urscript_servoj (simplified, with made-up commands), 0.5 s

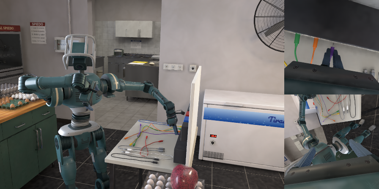R joints -62 141 74 79 -18 94 -172, 419 -114 412, -48 61 -62, 35 -52 -78, 110. L joints 47 81 -64 92 67 -62 53, 445 536 62, 26 19 -95, 59 -81 -1, 10. Torso joints 489. Base. Camera 1606 -738 771, -75 61 -24, 63 78 2
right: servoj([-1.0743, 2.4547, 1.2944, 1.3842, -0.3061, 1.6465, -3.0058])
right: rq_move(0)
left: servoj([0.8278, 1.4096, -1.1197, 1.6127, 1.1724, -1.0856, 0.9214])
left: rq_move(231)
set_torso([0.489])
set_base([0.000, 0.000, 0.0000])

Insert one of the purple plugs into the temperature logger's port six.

right: servoj([-1.0756, 2.4570, 1.2942, 1.3809, -0.3060, 1.6474, -3.0064])
left: servoj([0.9276, 1.3827, -1.2184, 1.5550, 1.1777, -1.0715, 0.8990])
left: rq_move(255)
